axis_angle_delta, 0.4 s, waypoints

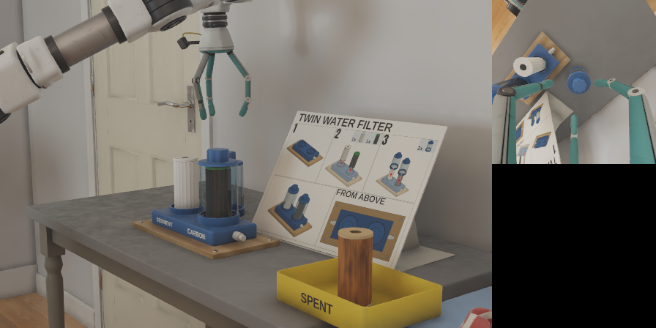R 658 -179 256, 2 -3 -100, 98 18 2, 96, tips 0 -55 199, 47 27 200, -46 27 199. Camera -491 -1642 444, 63 75 -17, 76 -65 -1

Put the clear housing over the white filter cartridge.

position: 2.1 0.3 -5.2; rotation: 0.62 0.50 -0.60 2.6; gripper: 9.6; thumb: 0.0 0.0 0.0; index: 0.0 0.0 0.0; middle: 0.0 0.1 0.0
